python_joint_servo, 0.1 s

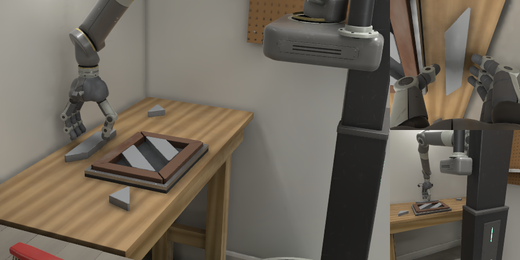R joints -36 77 -38 77 42 54 -40, 676 127 56, 0 0 -100, 100 8 0, 69, tips 0 -47 176, 30 45 179, 0 45 178, -30 45 179. Torso joints 884. Camera -153 1428 639, 33 -87 -35, -93 -36 3
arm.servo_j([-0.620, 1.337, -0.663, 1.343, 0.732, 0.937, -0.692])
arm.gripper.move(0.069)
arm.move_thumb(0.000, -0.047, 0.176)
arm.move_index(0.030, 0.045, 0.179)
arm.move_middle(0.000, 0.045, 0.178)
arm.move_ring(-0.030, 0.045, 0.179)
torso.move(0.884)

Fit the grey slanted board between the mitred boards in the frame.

arm.servo_j([-0.610, 1.367, -0.650, 1.320, 0.744, 0.919, -0.685])
arm.gripper.move(0.059)
arm.move_thumb(0.000, -0.043, 0.176)
arm.move_index(0.030, 0.041, 0.179)
arm.move_middle(0.000, 0.041, 0.178)
arm.move_ring(-0.030, 0.041, 0.179)
